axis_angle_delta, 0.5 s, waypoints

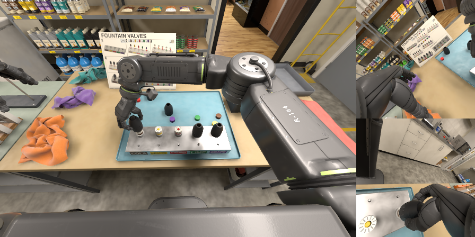R 405 157 137, 12 -13 -98, -65 74 -18, 37, tips 12 14 104, 20 64 105, 5 65 105, -8 35 47, -18 35 42. L 382 402 307, 0 0 -100, -100 0 0, 81, tips 13 10 103, 18 -89 104, 3 -89 105, -11 -90 102, -24 -88 86. Base. Head -1 53. Camera 127 1 528, 60 -2 -80, -2 -100 0

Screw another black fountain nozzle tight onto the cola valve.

right position: -0.1 -0.1 -2.6; rotation: -0.07 1.00 0.01 0.6; gripper: 2.2; thumb: 0.0 1.3 -0.3; index: -0.1 -0.6 -0.1; middle: 0.1 -0.7 -0.2; ring: 0.0 0.1 0.0; little: 0.0 0.0 0.0
left position: 0.0 0.0 0.0
base: 0.0 0.0 0.0
